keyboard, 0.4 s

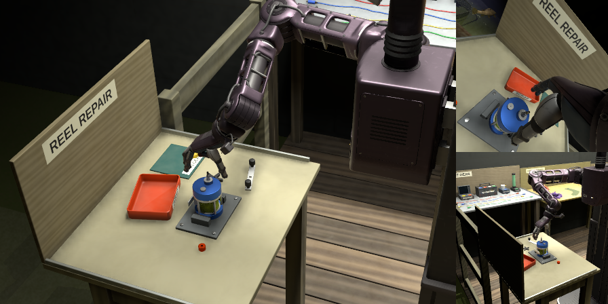R -106 939 1210, 0 100 0, -92 0 38, 81, tips 13 -9 104, 20 87 105, 6 87 105, -8 34 55, -18 33 50. Base. Camera 1075, -3 59 81, 100 6 0

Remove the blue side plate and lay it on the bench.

> f38 s2 x10 thumb 0 8 1 index 0 -6 1 middle 0 -5 0
